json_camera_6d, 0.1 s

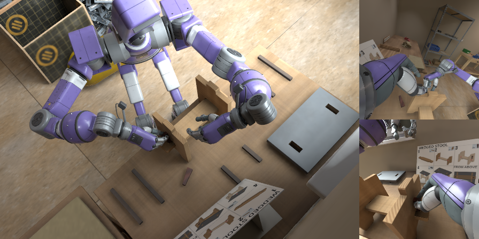R -58 59 1308, 62 -4 78, 64 60 -48, 0, tips 15 36 124, 16 57 125, 7 45 63, -10 43 56. L 47 18 1123, -58 -9 81, 60 -73 34, 19, tips 15 -23 125, 15 -70 126, 6 -43 74, -10 -40 66. Base. Camera 1332, -12 -45 -89
{"right": {"position": [-0.058, 0.059, 1.308], "rotation": [0.447, -0.798, -0.404, 0.641, 0.601, -0.478], "gripper": 0.000, "thumb": [0.015, 0.036, 0.124], "index": [0.016, 0.057, 0.125], "middle": [0.007, 0.045, 0.063], "ring": [-0.010, 0.043, 0.056]}, "left": {"position": [0.047, 0.018, 1.123], "rotation": [-0.555, -0.682, -0.476, 0.597, -0.726, 0.342], "gripper": 0.019, "thumb": [0.015, -0.023, 0.125], "index": [0.015, -0.070, 0.126], "middle": [0.006, -0.043, 0.074], "ring": [-0.010, -0.040, 0.066]}, "base": [0.000, 0.000, 0.000]}

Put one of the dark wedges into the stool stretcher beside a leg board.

{"right": {"position": [-0.057, 0.061, 1.310], "rotation": [0.455, -0.787, -0.417, 0.645, 0.614, -0.455], "gripper": 0.000, "thumb": [0.018, 0.058, 0.115], "index": [0.020, 0.036, 0.116], "middle": [0.007, 0.045, 0.064], "ring": [-0.010, 0.043, 0.056]}, "left": {"position": [0.047, 0.018, 1.123], "rotation": [-0.555, -0.682, -0.476, 0.597, -0.726, 0.342], "gripper": 0.019, "thumb": [0.015, -0.023, 0.125], "index": [0.015, -0.070, 0.125], "middle": [0.006, -0.043, 0.074], "ring": [-0.010, -0.040, 0.066]}, "base": [0.000, 0.000, 0.000]}
